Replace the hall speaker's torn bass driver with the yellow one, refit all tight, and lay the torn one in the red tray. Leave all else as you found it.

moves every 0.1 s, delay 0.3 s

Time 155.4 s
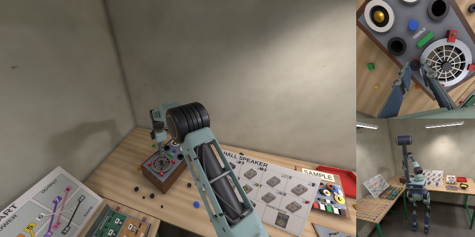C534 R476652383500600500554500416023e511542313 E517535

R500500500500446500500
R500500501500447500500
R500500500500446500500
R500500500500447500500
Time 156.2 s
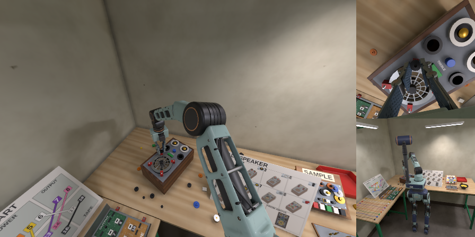C534 R476652382500600500582500557023e523543319 E517535

R499501500500446500500
R499501500500447500500
R499501500500446500500
R499501499500446500500
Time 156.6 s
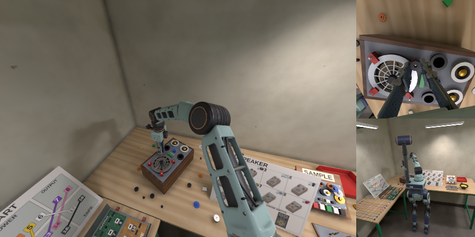C534 R476652383500600500513500599023e528546322 E517535

R499501499500447501500e514508507
R500501499500446501500
R500501499500446500500
R500501499499446500500
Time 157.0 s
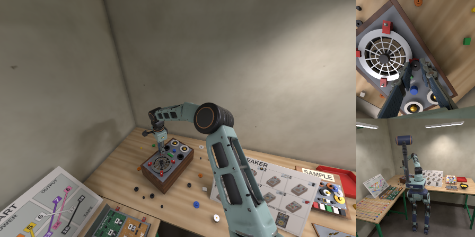C534 R476652383500600500438500578023e532549324 E517535

R500501499499446500500
R500501499499447500500
R500501499500446500500
R500501499500458500500
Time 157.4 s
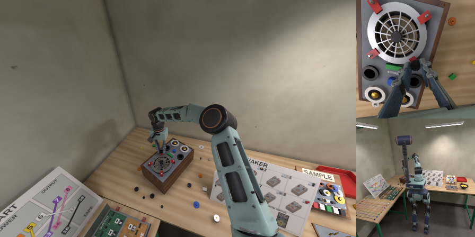C534 R476652383500600500400500508023e537552327 E517535

R500501499499480500500
R500501499499495500500
hold
hold
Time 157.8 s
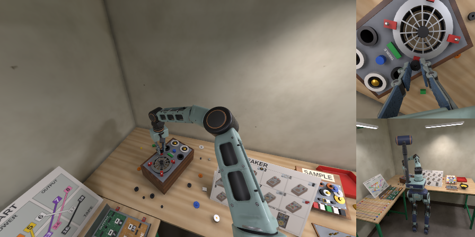C534 R476652383500600501421500439023e540556328 E517535

R500501499500500500510
hold
hold
hold
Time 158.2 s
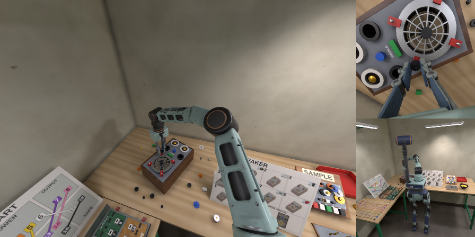C534 R476652383500600500424500435023e540556328 E517535

R500500501500513500500e500502501
R500500500500534500500
R500500500500549500500
R500499500500554500500
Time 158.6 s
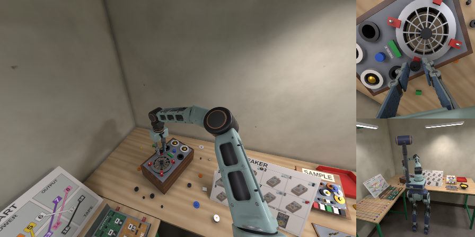C534 R476652382500600500423500437033e540556328 E517535

R500499500500554500500
R500500500500554500500
R500500500500553500500
R500500501500553500500
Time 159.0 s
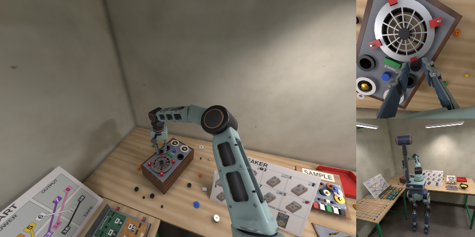C534 R476652382500600500400500504033e538553327 E517535

R500499500500554500500
R500500500500554500500
R500500500500554500500
R500500500500554500500
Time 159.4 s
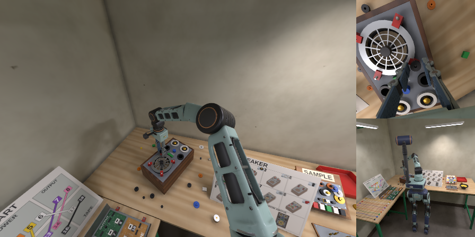C534 R476652383500600500434500575033e534550325 E517535

R500500500500554500500e492495495
R500499500500554500500
R501500500500553500500
R499500500500554500500
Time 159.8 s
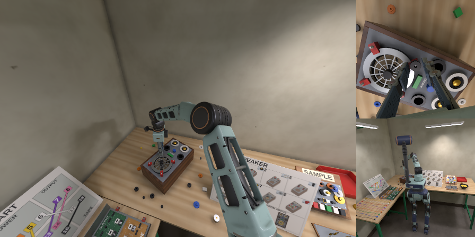C534 R476652382500600500509500600033e529546322 E517535

R499500500500554500500
R500499500500554500500
R501500500500553500500
R500500500500553500500
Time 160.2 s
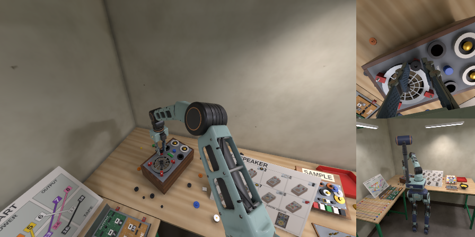C534 R476652382500600500572500569033e524544320 E517535

R500500500500553500500
R500499500500554500500
R500500500500553500500
R500500500500554500500
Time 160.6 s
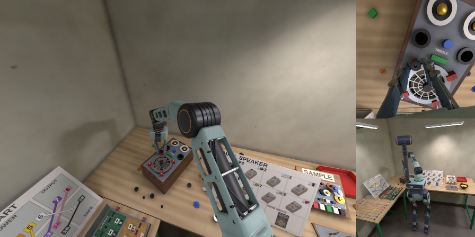C534 R476652382500600500599500485033e519543317 E517535

R500500500500554500500
R500500500500553500500
R500500500500553500500
R500500500500554500500
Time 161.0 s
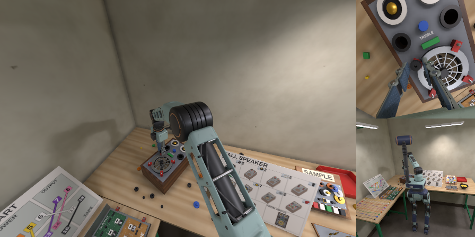C534 R476652383500600500565500424033e513542314 E517535

R500500500500554500500
R500501500500554500500
R500500500500553500500
R500500500500554500500
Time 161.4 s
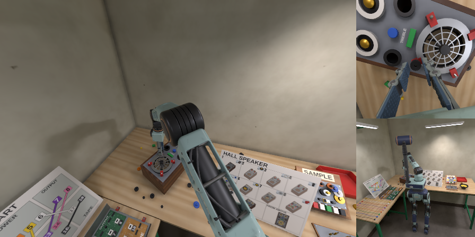C534 R476652383500600500490500400033e507542311 E517535

R500500500500542500500
R500500500500520500500
hold
hold
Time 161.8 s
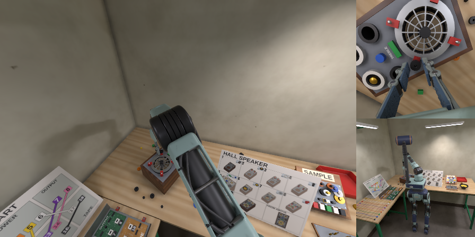C534 R476652383500600500416500446033e502543308 E517535

hold
R500500500500500500480
hold
hold
hold
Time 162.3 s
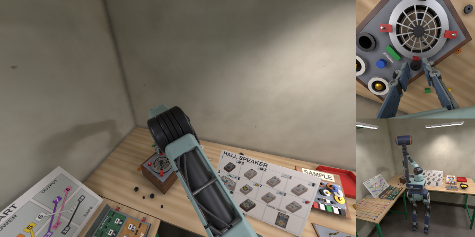C534 R476652383500600500411500454033e500544308 E517535

hold
hold
R500500500500488500500
R500500500500466500500
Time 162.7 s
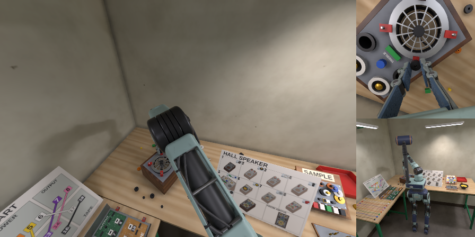C534 R476652383500600500411500454023e500544308 E517535

R500500500500451500500
R500500500501447500500
R500500500501446500500e515496507
R500500500501446499500
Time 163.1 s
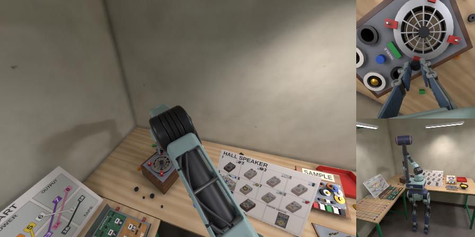C534 R476652383500600500425499434023e502543308 E517535

R500500500501446500500
R500500500500446500500
R500500500500446500500
R500501500500446500500
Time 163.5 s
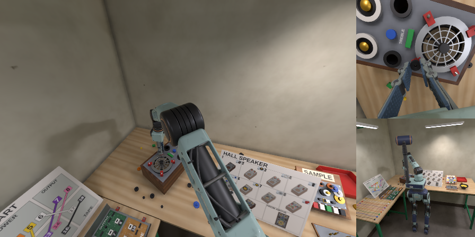C534 R476652383500600500495500400023e508542311 E517535

R500501500500447500500
R500501500500447500500
R500501501500446500500
R500501501500446500500
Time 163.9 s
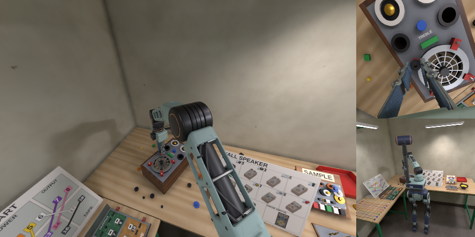C534 R476652383500600500570500428023e513542314 E517535

R500501501500446500500
R500501501500446500500
R500501501500447500500
R500501501500446499500e514506508
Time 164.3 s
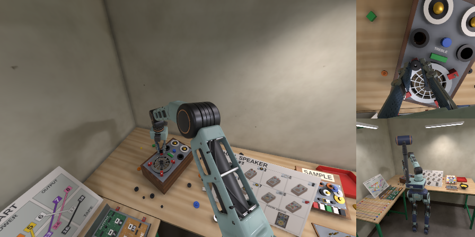C534 R476652383500600500600500501023e519542317 E517535

R499501500500446499500
R499501500500446500500
R500501500500446500500
R500501500500446500500
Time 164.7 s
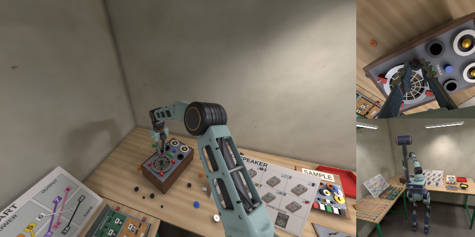C534 R476652383500600500575501566023e525544320 E517535

R500501500500446500500
R499501500500447500500
R499501500500446500500
R500501500500445501500
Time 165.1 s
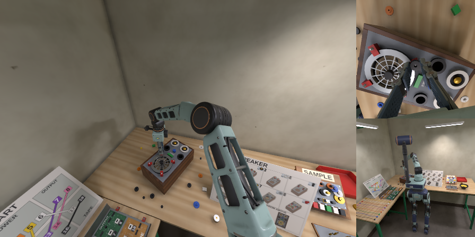C534 R476652383500600500493500600023e530547323 E517535

R500502500500445501500
R500502500500447500500
R500502500500447500500e512511506
R500502499500446500500
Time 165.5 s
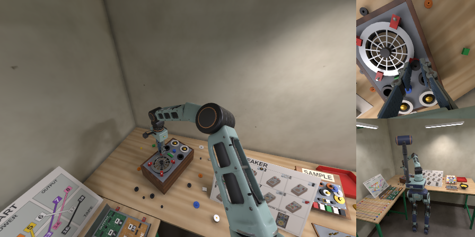C534 R476652383500600500423500564023e534550325 E517535

R500502499499445500500
R500502499499446500500
R500502499499459500500
R500502500500480500500
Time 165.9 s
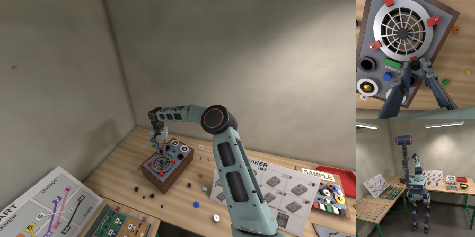C534 R476651383500600500400500498023e538553327 E517535

R500502500500495500500
hold
hold
R500502499500501500510
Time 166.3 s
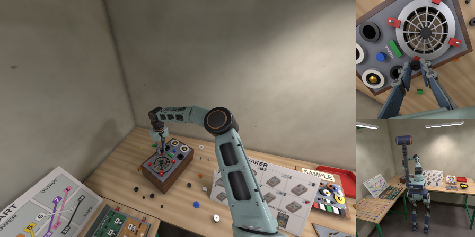C534 R476651383500600500424500435023e541556329 E517535

hold
hold
hold
R500500500500512500500
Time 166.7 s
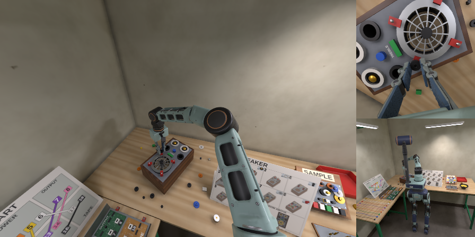C534 R476651383500600500424500435025e541556329 E517535

R500500501500534500500
R500499501500549500500
R500499500500553500500e494493496
R500500500500554500500
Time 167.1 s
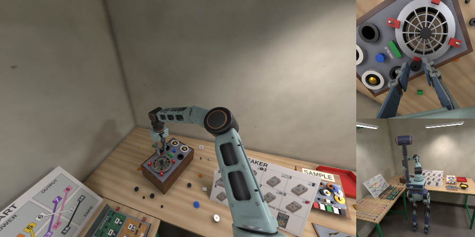C534 R476652382500600500420500440033e540556328 E517535

R500500500500554500500
R499499500500554500500
R500500499500553500500
R500500500500554500500
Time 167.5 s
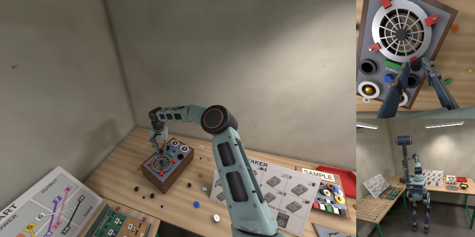C534 R476652383500600500400500503033e537553327 E517535

R500500500500554500500
R500500501500554500500
R501500500500554500500
R500500500500554500500
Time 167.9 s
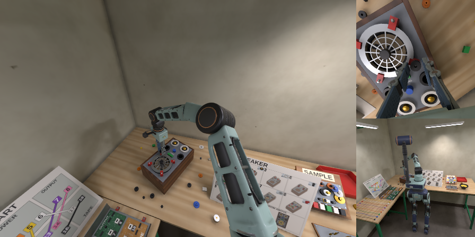C534 R476652382500600500441500581033e533549324 E517535

R499499500500553500500
R500500500500554500500
R500500500500554500500
R500500500500554500500e491496495
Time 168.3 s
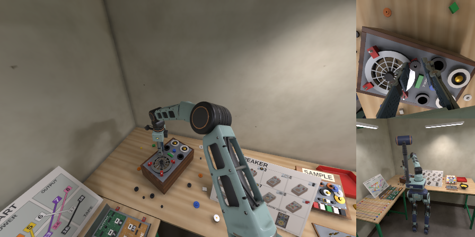C534 R476652383500600500519500598033e528546321 E517535

R500500500500554500500
R501500500500553500500
R500500500500554500500
R500499500500554500500
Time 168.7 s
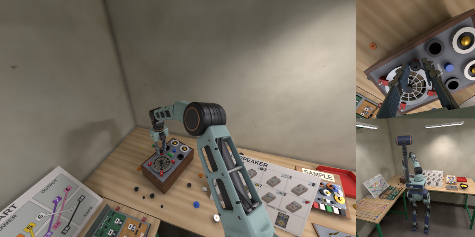C534 R476652383500600500579500562033e523544319 E517535

R500499500500554500500
R500500500500554500500
R499500500500553500500
R499500500500553500500
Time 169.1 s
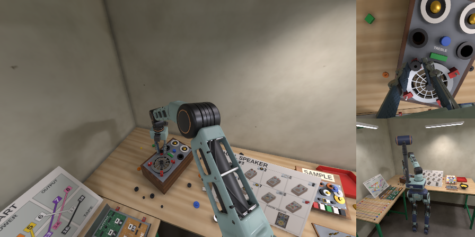C534 R476652383500600500597500475033e518542316 E517535

R500500500500554500500
R501500500500553500500
R501500499500554500500
R500501499500554500500
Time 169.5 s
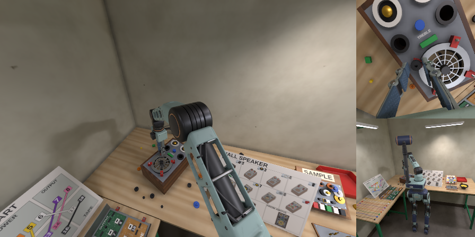C534 R476652383500600500557500418033e512542313 E517535

R499500500500554500500
R500500501500554500500
R500500500500554500500
R500500500500541500500
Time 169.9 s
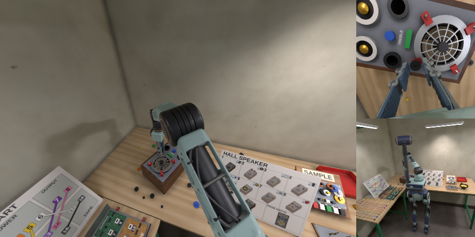C534 R476652383500600500470500404033e506542310 E517535

R500500500500520500500
R500500500
hold
hold
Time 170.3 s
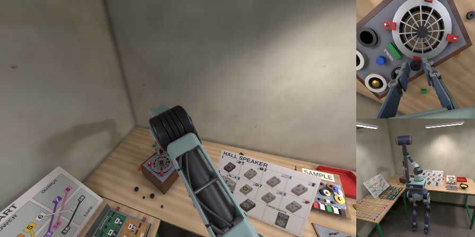C534 R476652383499600500413499450033e501543308 E517535

R500500500500499500480
hold
hold
hold
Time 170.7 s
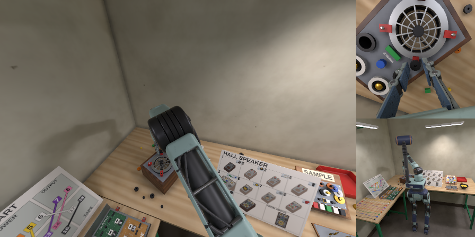C534 R476652383499600500411499454033e501544308 E517535

hold
hold
R500500500500488500500
R500500500500467499500
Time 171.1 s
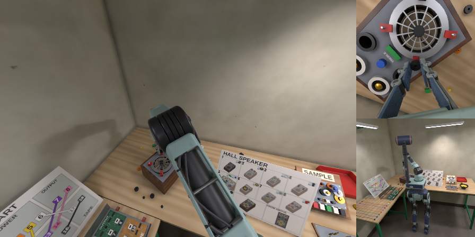C534 R476652383499600500411499454023e501543308 E517535

R500500500500451499500
R500500500501447500500
R500500500501447500500
R500500500500446500500
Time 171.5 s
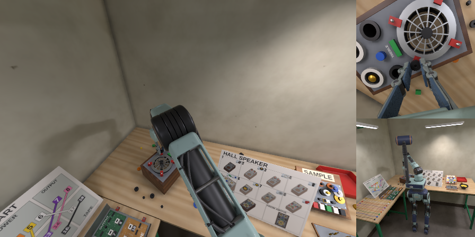C534 R476652383500600500431500427022e502543308 E517535

R500500500500446500500
R500500500500446500500e516499508
R500500500500446500500
R500500500500446500500
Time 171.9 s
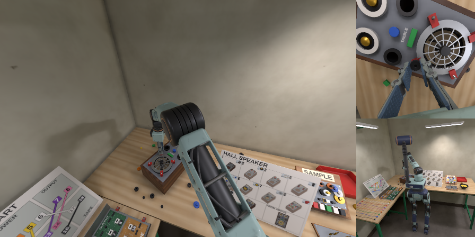C534 R476652383500600500505500400022e508542311 E517535

R500500500500446500500
R500500501500446500500
R500500501500446500500
R500500501500447500500
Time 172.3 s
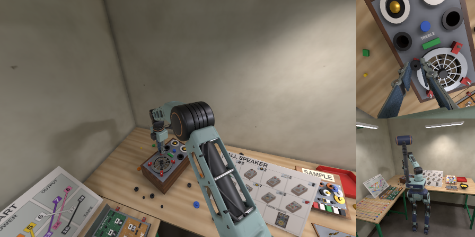C534 R476652382500600500576500435022e514542314 E517535

R500501501500446500500
R500501501500446500500
R500501501500446500500
R500501501500446500500
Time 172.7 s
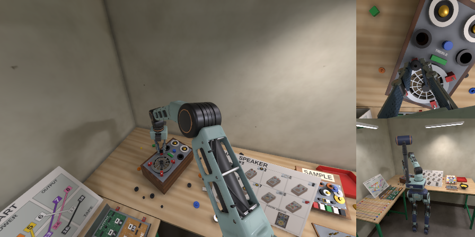C534 R476652383500600500599500510022e519543317 E517535

R499501501500447500500
R499501500500446500500
R499501500500446500500e515507507
R499501500500446500500
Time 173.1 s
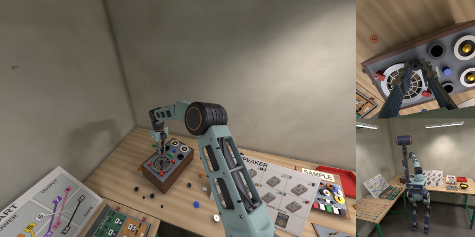C534 R476652383500600500561500579022e524544320 E517535

R499501500500446500500
R499501500500446500500
R499501500500446500500
R499501500500447501500
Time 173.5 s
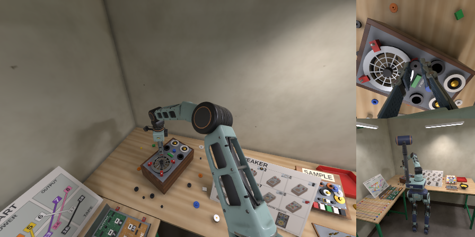C534 R476651383500600500483500599022e530547323 E517535

R499501500500447501500
R499501500500445500500
R499501500500445500500
R500501500500446501500
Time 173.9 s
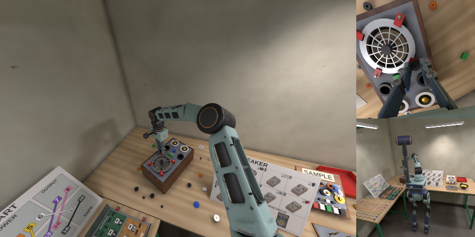C534 R476651383500600500417500556022e534550325 E517535

R500502500500447501500
R500502500500446500500e510511506
R500502500500458500500
R500502500499479500500
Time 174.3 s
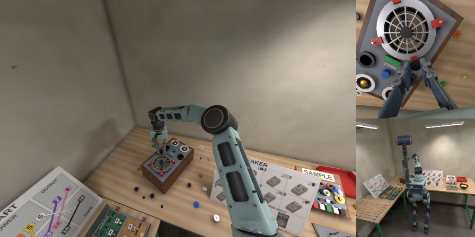C534 R476651383500600500402500478022e538553327 E517535

hold
hold
R500502500500501501510
hold
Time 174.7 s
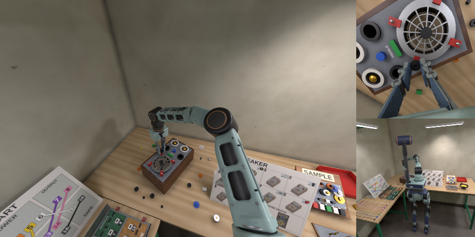C534 R476651383500600500424500435022e541557329 E517535

hold
hold
R500500499500504500500
R500500500500523500500
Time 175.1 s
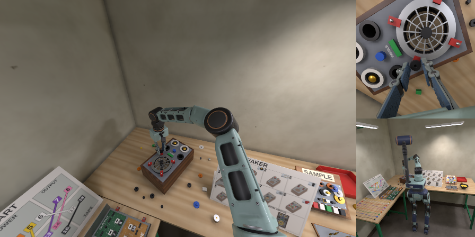C534 R476652383499600500424500435033e541557329 E517535

R500499500500543500500
R500499500500552500500
R500499500500553500500
R500500500500554500500
